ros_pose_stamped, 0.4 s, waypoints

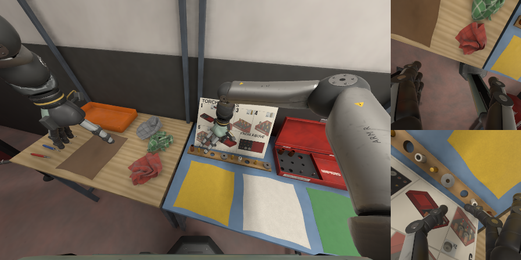R 591 -127 112, 0 0 -100, -51 86 0, 31, tips 0 -25 145, 23 102 129, 0 24 147, -23 102 129. L 421 365 334, 0 1 -100, 1 -100 -1, 126, tips 0 76 145, 23 -74 147, 0 -74 147, -23 -74 147. Base. Head 0 45. Camera 137 1 668, 70 0 -71, 0 -100 0
right_pose: {position: {x: 0.5912, y: -0.1272, z: 0.1124}, orientation: {x: 0.266, y: -0.964, z: 0.001, w: 0.003}}
right_gripper: {position: 0.0314}
right_thumb: {thumb_x: 0.0000, thumb_y: -0.0252, thumb_z: 0.1451}
right_index: {index_x: 0.0230, index_y: 0.1024, index_z: 0.1292}
right_middle: {middle_x: 0.0000, middle_y: 0.0239, middle_z: 0.1466}
right_ring: {ring_x: -0.0230, ring_y: 0.1024, ring_z: 0.1291}
left_pose: {position: {x: 0.4209, y: 0.3647, z: 0.3340}, orientation: {x: -1.000, y: -0.003, z: -0.001, w: 0.003}}
left_gripper: {position: 0.1261}
left_thumb: {thumb_x: 0.0000, thumb_y: 0.0757, thumb_z: 0.1449}
left_index: {index_x: 0.0230, index_y: -0.0741, index_z: 0.1465}
left_middle: {middle_x: 0.0000, middle_y: -0.0741, middle_z: 0.1465}
left_ring: {ring_x: -0.0230, ring_y: -0.0741, ring_z: 0.1465}
base: {forward: 0.0000, left: 0.0000, turn_left: 0.000}
head: {pan: 0.000, tilt: 0.785}

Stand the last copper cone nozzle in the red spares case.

right_pose: {position: {x: 0.6128, y: 0.0213, z: 0.1005}, orientation: {x: 0.267, y: -0.964, z: 0.002, w: -0.001}}
right_gripper: {position: 0.0317}
right_thumb: {thumb_x: 0.0000, thumb_y: -0.0256, thumb_z: 0.1452}
right_index: {index_x: 0.0230, index_y: 0.1017, index_z: 0.1295}
right_middle: {middle_x: 0.0000, middle_y: 0.0237, middle_z: 0.1465}
right_ring: {ring_x: -0.0230, ring_y: 0.1026, ring_z: 0.1290}
left_pose: {position: {x: 0.4209, y: 0.3651, z: 0.3339}, orientation: {x: -1.000, y: -0.003, z: -0.001, w: 0.004}}
base: {forward: 0.0001, left: 0.0001, turn_left: 0.000}
